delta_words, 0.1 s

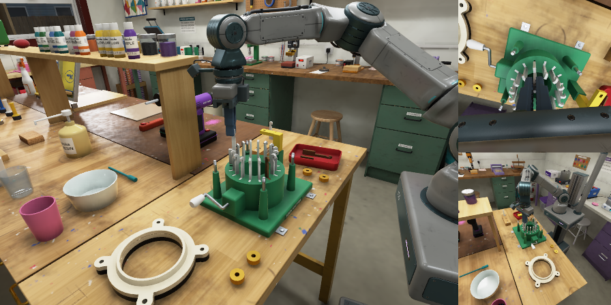R -6 249 627, 0 100 0, 27 0 96, 4. Camera 1312, -2 44 90, 100 4 0

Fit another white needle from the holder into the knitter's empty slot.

R down 5 close 4
